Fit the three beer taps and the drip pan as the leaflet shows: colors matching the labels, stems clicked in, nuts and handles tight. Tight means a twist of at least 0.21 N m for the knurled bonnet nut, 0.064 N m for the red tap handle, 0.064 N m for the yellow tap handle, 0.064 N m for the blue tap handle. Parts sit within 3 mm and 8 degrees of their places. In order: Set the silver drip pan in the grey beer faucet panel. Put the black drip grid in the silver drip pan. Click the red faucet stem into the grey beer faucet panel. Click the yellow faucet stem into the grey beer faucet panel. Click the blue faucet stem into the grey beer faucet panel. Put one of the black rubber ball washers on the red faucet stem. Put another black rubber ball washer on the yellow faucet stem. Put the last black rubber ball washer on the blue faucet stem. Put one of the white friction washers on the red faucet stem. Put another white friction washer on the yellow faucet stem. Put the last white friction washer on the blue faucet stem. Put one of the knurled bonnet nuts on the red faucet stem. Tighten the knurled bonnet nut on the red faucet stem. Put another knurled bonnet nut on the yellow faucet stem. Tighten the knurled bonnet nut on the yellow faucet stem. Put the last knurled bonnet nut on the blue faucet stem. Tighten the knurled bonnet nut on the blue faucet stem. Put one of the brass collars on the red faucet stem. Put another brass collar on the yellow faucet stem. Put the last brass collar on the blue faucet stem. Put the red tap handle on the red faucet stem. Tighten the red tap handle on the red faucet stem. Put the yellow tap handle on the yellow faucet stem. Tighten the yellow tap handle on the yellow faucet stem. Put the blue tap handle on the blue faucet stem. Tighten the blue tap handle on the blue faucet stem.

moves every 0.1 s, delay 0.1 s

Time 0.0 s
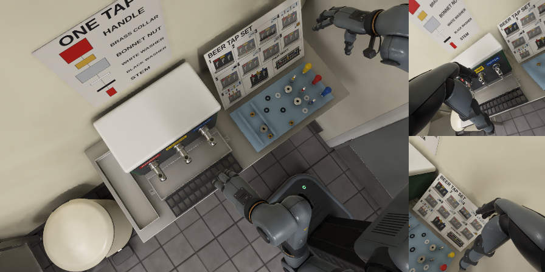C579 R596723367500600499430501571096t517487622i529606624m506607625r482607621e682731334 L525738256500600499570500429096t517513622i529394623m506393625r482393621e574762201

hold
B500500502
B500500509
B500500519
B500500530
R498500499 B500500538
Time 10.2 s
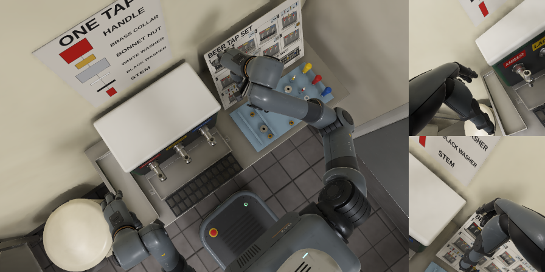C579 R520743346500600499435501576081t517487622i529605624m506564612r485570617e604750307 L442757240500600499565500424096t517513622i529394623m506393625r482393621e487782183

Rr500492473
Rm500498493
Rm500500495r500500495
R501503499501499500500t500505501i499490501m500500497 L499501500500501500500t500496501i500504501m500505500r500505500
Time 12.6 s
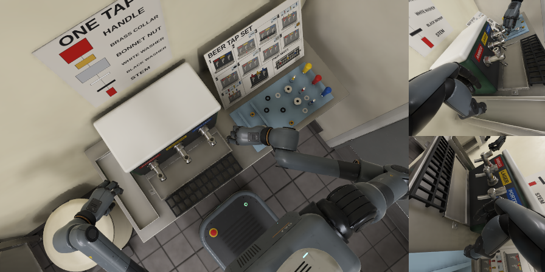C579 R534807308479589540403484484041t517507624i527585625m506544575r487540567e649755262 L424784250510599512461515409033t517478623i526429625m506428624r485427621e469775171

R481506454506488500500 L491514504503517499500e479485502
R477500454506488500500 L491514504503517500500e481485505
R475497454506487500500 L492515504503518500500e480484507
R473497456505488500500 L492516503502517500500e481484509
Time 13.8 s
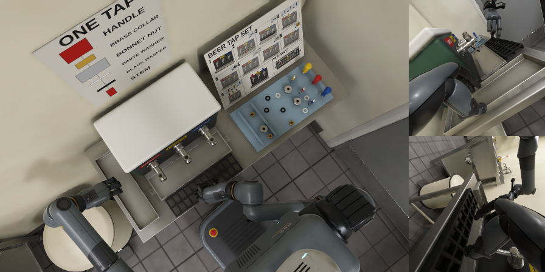C579 R502812261465582545414491450041t517507624i527585625m506544575r487540567e626777245 L415810254519597512420523444034t517478623i526428625m506428624r485427621e452760181

hold
hold
R502507500 L501508499501500500500
R503513499 L502516498501500499500
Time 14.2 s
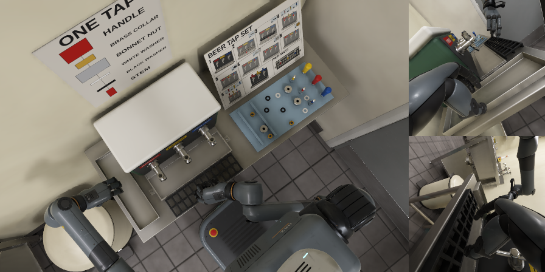C579 R502812261464582545414490450041t517507624i527585625m506544575r487540567e626777245 L415810254519597512420522444034t517478623i526428625m506428624r485427621e452761181

R503515499499499500500 L503518498501500499500
R502513499 L502516499
R502512500 L501514499
R501510500 L501511500
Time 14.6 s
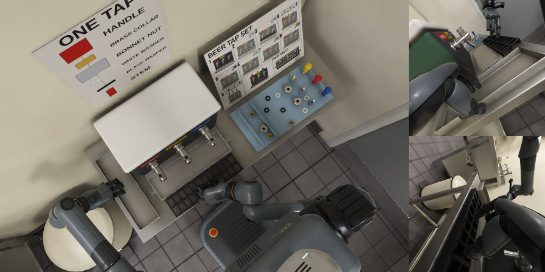C579 R503818261464582544414490449041t517507624i527585625m506544575r487540567e627776245 L416817253520597514421524444034t517478623i526428625m506428624r485427621e453762182

R500509500 L500510500500499500500
R500508500 L500509500
R500505500 L500506500
hold
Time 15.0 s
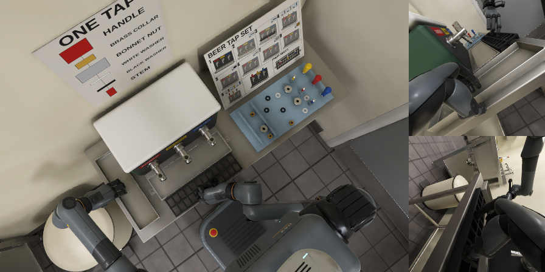C579 R503822261464582544414490449041t517507624i527585625m506544575r487540567e627776245 L416822253520597514421524443034t517478623i526428625m506428624r485427621e453762184

Rt500499500
Rt500501500i500497500 Li500503500m500502500r500503500
Rt500506500i499495500 Li500505500m500505500r500505500
Rt500510500 Lr500505500
Rt500498500i499495500 Li500505500m500505500r500505500
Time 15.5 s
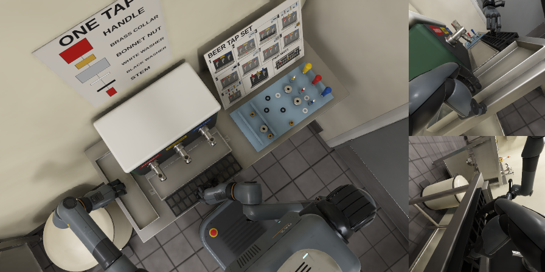C579 R503822260464582544414490449037t517509624i527582625m506544575r487540567e627776245 L416822253519597514421524443032t517479623i526431625m506430624r485430621e453762184

Rt501507500i499489499m500500499r500500499 Li500505500m500505500r500505500
Rt502519498i498477496m500500497r500500497 Li500505500m500505500r500505500
Rt503533494i498470492 Li500505500m500505500r500505500
Rm500500497r500500497 Li500505500m500505500r500505500
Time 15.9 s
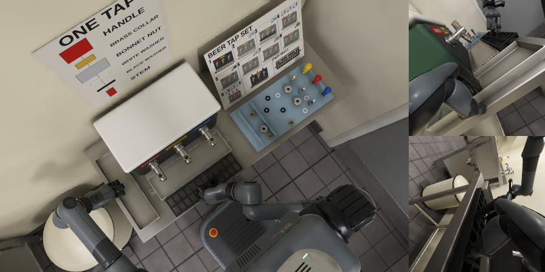C579 R503822260464582544414490449035t516510624i526579625m506544574r487540565e627776245 L416822253519597514421524443026t517479623i525437625m506436624r486436621e453762184

Rt504534493i498470492m500500497r500500497 Li500505500m500505500r500505500
Rm500500497r500500497 Li499505500m500505500r500505500
Ri497469491m500500497r500500497 Li499506500m500505500r500505500
Li499506500m500505500r500506500
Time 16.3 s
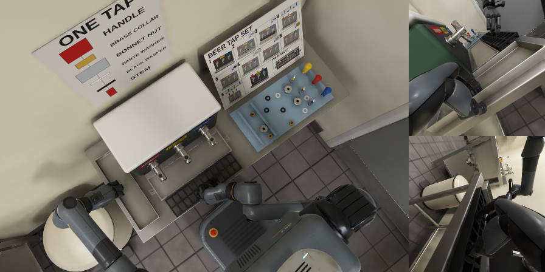C579 R503822260464582544414490449033t515511624i526579625m506544570r487540561e627776245 L416822253519597514421524443020t517479623i524443625m506442625r486442621e453762184

Rm500500497r500501497 Lm500505500
Lt500490499i500504498m500501499r500505500
Lt501480496i499508496m500502498
Rm500500497r500501499 Lt503469491i499513493m500504496
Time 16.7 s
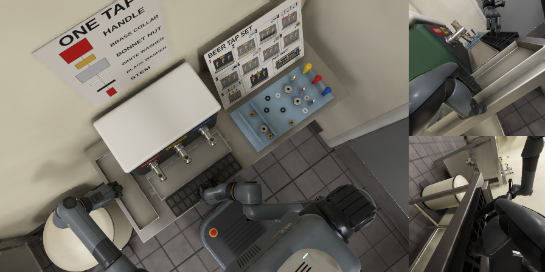C579 R503822260464582544414490449033t515511624i526579625m506544566r487541558e627776244 L416822253519597514421524443014t517479624i524449625m506448624r487448621e453762184

Lt503468489i499512493m500505497
L504499504i499508495
Lt504470489i499510496m500505499r500502500
Li499511496
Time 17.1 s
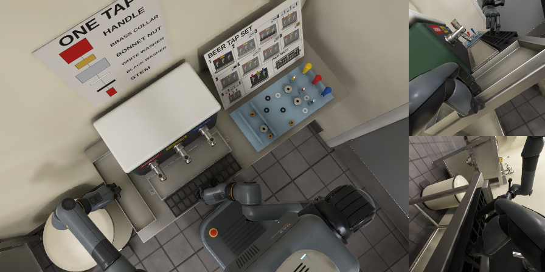C579 R503822260464582544414490449033t515511624i526579625m506544564r487542557e627776245 L415823251519597513421523443001t516471623i523455621m506452621r487450621e453762183

R502499501 L505497505502501499500
R502495501501500501500 L505495505503501497500i499511495
R502490501502500501500 L503494503504501495500t504471489i499516492m500507498r500505497
R500487500503500501500 L498489499505501494500i499518491m500509497
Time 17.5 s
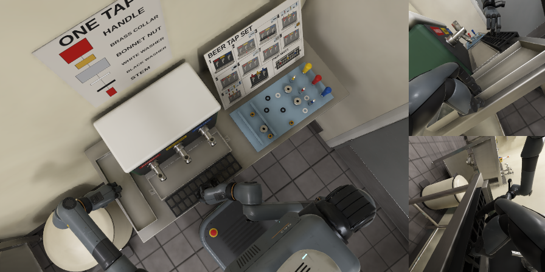C579 R503821261464582545414489450033t515511624i526579625m506544563r487542557e627776244 L417822253521597515421526444000t516468623i523454623m506452622r487451622e453762184

R499486498503499502500 L497487497506500492500m500510496
R499486498503499502500e502499494 L497486497506499491500
R501486499502500502500e502499493 L499487498506500492500t505470488r500502499
R501486500502500502500t507533493m500501500r500501499 L500488499505500493500
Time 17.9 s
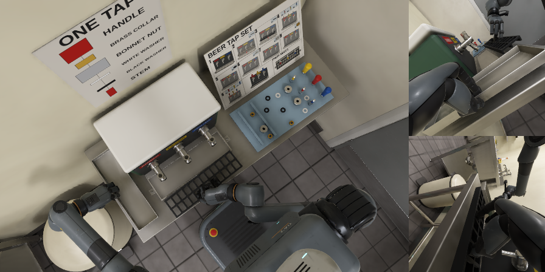C579 R503816261462579548415490449033t514512624i526579625m506544563r487542557e628775242 L416817253531592523425539446000t516469623i523455623m506454623r487453620e451759186

R501489500502500502500 L500491500504500495500
R500493500 L500495500502500497500
hold
hold
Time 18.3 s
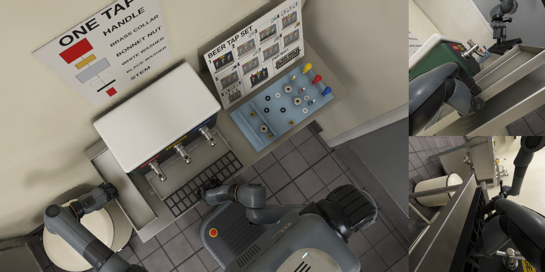C579 R503811261460577550415489448034t516511624i526579625m506545563r486543556e629775241 L416814253538588528428547449000t516469623i523455623m506454623r487453621e450758188

hold
R508499504 L504499494499498501500
R517499510 L510499487496496503500i499518490m500508494r500501500
R528499517 L517499479494493505500
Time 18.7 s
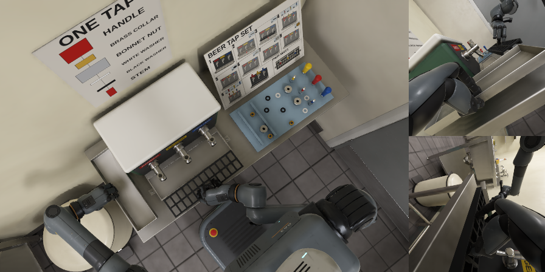C579 R504811261460577550415489448034t516511624i526579625m506545563r486543556e630774242 L417814252537589527428546448000t516469623i523455623m506454623r487453621e451759185

R536499523501501500500 L523497475493490506500
R541499528 L526497475494487504500
R543499529500501500500 L527497479496484502500
R544498530 L527499483498483501500
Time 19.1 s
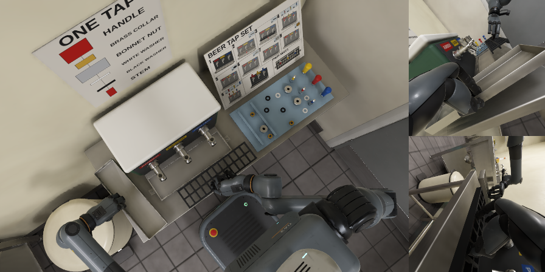C579 R519811271460577550415489449034t516511624i526579625m506545563r486543556e644764248 L425814242526594522434534433000t516469623i523455623m506454623r487452621e462769164

R544498530500501499500 L527499487500483500500
R543499529 L529498490501482499500
R543499529 L531498493501482499500t505471489i499519490m500510494
R544499530501501500500 L531498498501482500500
